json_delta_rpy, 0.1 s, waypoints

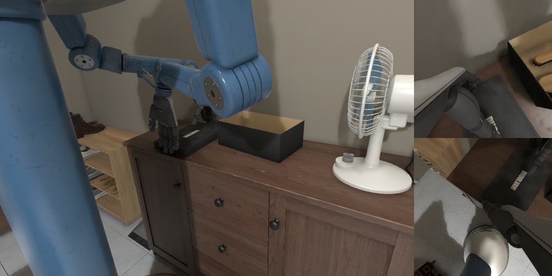R 272 190 110, -73 18 -66, 68 18 -71, 40, tips 79 147 105, 38 204 137, 6 214 149, -25 206 139, -57 175 120. L 653 184 63, -36 -10 -93, -93 -2 37, 136, tips 21 16 175, 30 -150 176, 6 -152 177, -18 -151 172, -40 -147 146. Camera -242 -543 437, 72 58 -37, 60 -80 -8

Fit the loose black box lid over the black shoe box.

{"right": {"position": {"x": 3.2, "y": 0.6, "z": 49.7}, "rotation": {"roll": 0.0, "pitch": -0.2, "yaw": -0.1}, "grip": 0.32, "thumb": {"thumb_x": 0.1, "thumb_y": 0.1, "thumb_z": -0.3}, "index": {"index_x": -0.2, "index_y": 0.1, "index_z": 0.5}, "middle": {"middle_x": -0.1, "middle_y": 6.3, "middle_z": -7.0}, "ring": {"ring_x": 0.0, "ring_y": 0.1, "ring_z": -0.1}}, "left": {"position": {"x": -2.9, "y": -0.1, "z": 49.4}, "rotation": {"roll": 0.0, "pitch": 0.5, "yaw": 0.0}, "thumb": {"thumb_x": 0.0, "thumb_y": -0.1, "thumb_z": 0.0}, "index": {"index_x": 0.0, "index_y": 3.0, "index_z": 1.0}, "middle": {"middle_x": 0.0, "middle_y": 4.4, "middle_z": 1.0}, "ring": {"ring_x": 0.1, "ring_y": 1.5, "ring_z": 0.4}}}
